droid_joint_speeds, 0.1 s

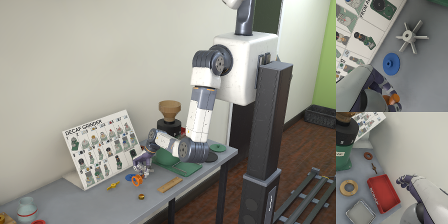R joints -12 53 8 112 68 -63 -25, 438 -370 291, 0 0 -100, 82 57 0, 96, tips 15 -28 113, 21 122 114, 4 123 115, -12 123 112, -29 119 91. L joints -8 19 -23 95 -10 -67 19, 380 255 54, -25 34 -90, -96 5 29, 4, tips 15 -33 124, 16 -60 126, 6 -45 63, -10 -43 56, -22 -42 51. Torso joints 921. Base. Camera -642 1353 961, 58 -73 -36, -77 -63 3

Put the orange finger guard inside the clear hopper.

[-0.01, 0.00, 0.00, 0.01, 0.00, 0.00, 0.00, 0.00, 0.000, 0.000, 0.000, 0.000, 0.000, 0.000, 0.000, 0.000, 0.000, 0.000, 0.000, 0.000, 0.000, 0.000, 0.000, 0.11, 0.12, 0.28, -0.05, 1.00, -0.13, -0.33, 1.00, 0.000, 0.000, 0.000, 0.000, 0.000, 0.000, 0.000, 0.000, 0.000, 0.000, 0.000, 0.000, 0.000, 0.000, 0.000, 0.000, 0.000, 0.000, 0.00]
